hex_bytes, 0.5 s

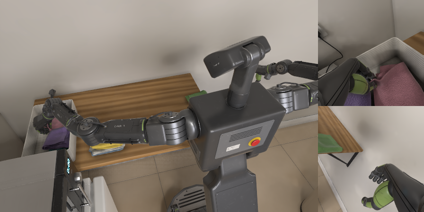R 494 861 1053, -15 97 17, -64 -23 73, 53, tips 15 13 125, 21 81 125, 4 80 125, -12 81 122, -28 83 110. L -617 914 783, -4 97 22, 98 -1 22, 0, tips 15 -37 126, 23 -52 126, 3 -51 126, -12 -47 122, -27 -49 109. Base. Camera 1863, -2 71 71, 100 3 0

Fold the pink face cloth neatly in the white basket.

8008008008008008007398008008008008008008008008008008008008008008008C07A778C8957A491FFFF800800800800800800800800800800800800800800800800800800
